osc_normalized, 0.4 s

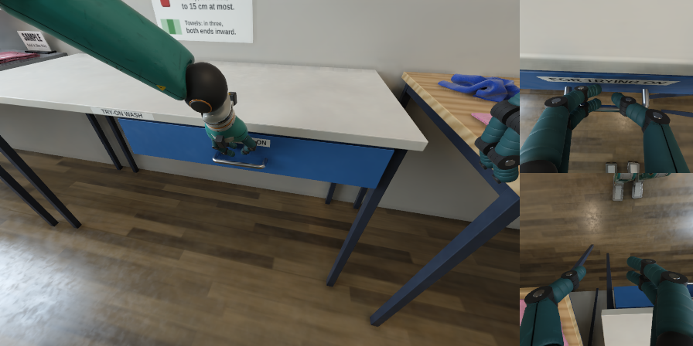R 408 -207 933, -1 0 -100, -2 100 0, 58, tips 0 -38 146, 12 37 147, -12 37 147. L 616 190 752, 54 1 -84, 1 -100 -1, 14, tips 0 16 145, 12 -15 147, -12 -15 146. Base. Head 14 40. Camera 189 21 1056, 74 19 -64, 25 -97 0

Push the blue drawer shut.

[0.000, 0.000, 0.000, 0.000, 0.000, 0.000, 0.07, 0.000, 0.000, 0.000, 0.000, 0.000, 0.000, 0.000, 0.000, 0.000, 0.021, -0.003, -0.001, 0.000, 0.000, 0.000, 0.80, 0.000, 0.000, 0.000, 0.000, 0.000, 0.000, 0.000, 0.000, 0.000, 0.000, 0.000, 0.000, 0.000, 0.000]
